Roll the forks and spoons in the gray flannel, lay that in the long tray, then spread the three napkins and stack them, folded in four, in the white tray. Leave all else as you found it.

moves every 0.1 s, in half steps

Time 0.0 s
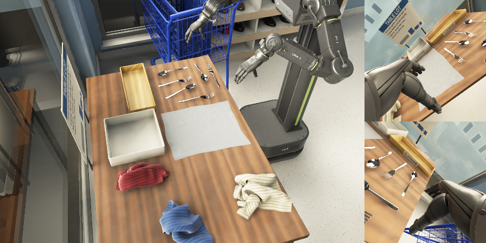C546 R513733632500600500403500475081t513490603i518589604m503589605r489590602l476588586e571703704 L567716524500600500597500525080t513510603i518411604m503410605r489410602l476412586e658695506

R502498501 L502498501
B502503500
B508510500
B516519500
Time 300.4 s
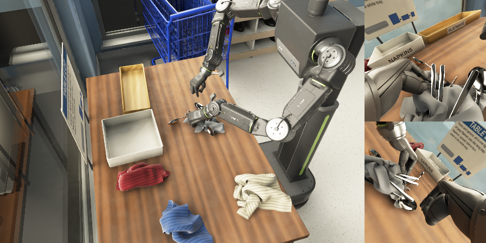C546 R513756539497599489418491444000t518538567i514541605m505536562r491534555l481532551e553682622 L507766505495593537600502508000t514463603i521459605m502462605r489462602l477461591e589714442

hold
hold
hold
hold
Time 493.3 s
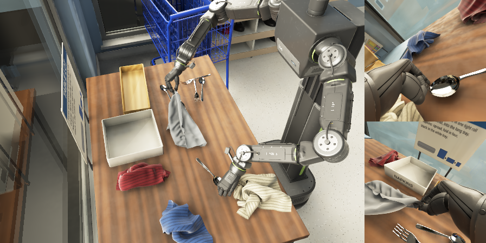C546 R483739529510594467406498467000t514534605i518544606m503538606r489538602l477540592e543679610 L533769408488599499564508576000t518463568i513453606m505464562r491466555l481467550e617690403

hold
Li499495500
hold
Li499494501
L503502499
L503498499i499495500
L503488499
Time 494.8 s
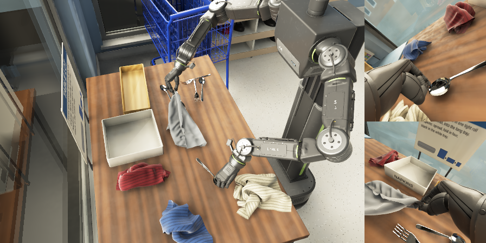C546 R483740528510594467406498467000t514534605i518544606m503538606r489538602l477540592e543679610 L532762415493600504577503564000t518463568i515460605m505464562r491466555l481467550e617686401

L498508537504524493500
L500514525504516495500
L502520513
L503526505
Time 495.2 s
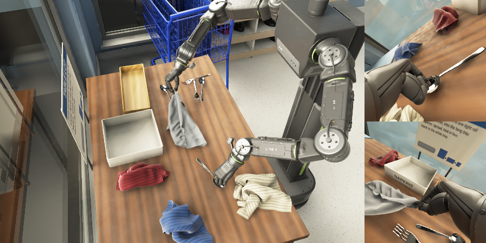C546 R483740528510594467406498467000t514534605i518544606m503538606r489538602l477540592e543679610 L532764419497600506582499557000t518463568i515460605m505464562r491466555l481467550e616686401

L501526503
L502524501
L502516501
L502510501
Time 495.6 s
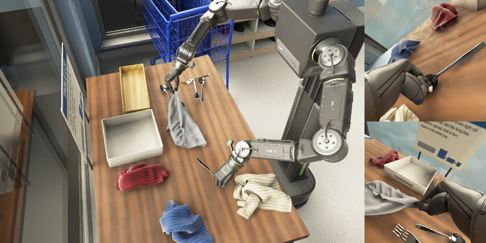C546 R483739528510594467406498467000t514534605i518544606m503538606r489538602l477540592e543679610 L532767419496600506582499557000t518463568i515462604m505464562r491466555l481467550e615688402

hold
hold
hold
L499506496t500499500
L497506489
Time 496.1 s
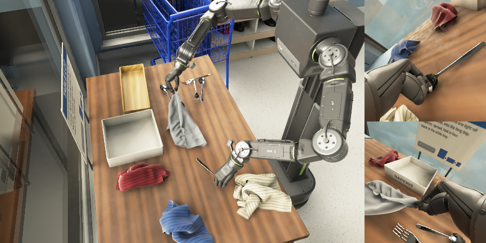C546 R483740528510594467406498467000t514534605i518544606m503538606r489538602l477540592e543679610 L532768419496600506582499557000t518463568i515464603m505464562r491466555l481467550e615688403

L494504479
L492504468i498493502
L488504460i498492503
L487504456i498491503
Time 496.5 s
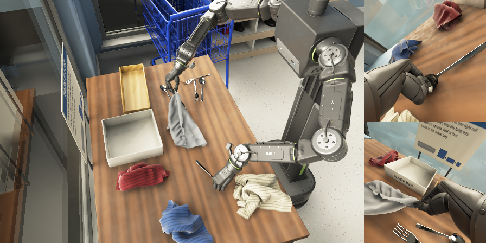C546 R483739529510594467406498467000t514534605i518544606m503538606r489538602l477540592e543679610 L530768414496600507582499557000t518463568i515464603m505464562r491466555l481467550e614688403

L488504454i498491503
L488504452i498492503
L491504451i498491503
L497504446
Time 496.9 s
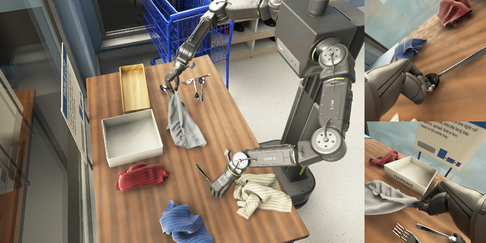C546 R483740528510594467406498467000t514534605i518544606m503538606r489538602l477540592e543679610 L528768408496600507582499557000t518463568i515464603m505464562r491466555l481467550e613687402

L502504442
L508504437i498490503
L510504436i498489503
L511504434e499488496
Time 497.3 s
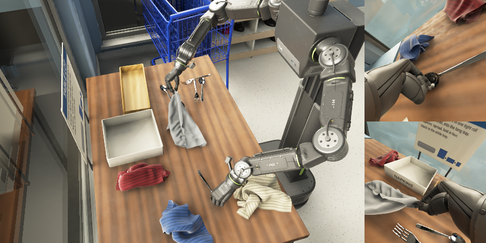C546 R483739529510594467406498467000t514534605i518544606m503538606r489538602l477540592e543679610 L528768397496600507582499557000t518463568i514460605m505464562r491466555l481467550e614686402

L512506437i498490503e499488496
L512506439
L510506451
L508506463i498492502
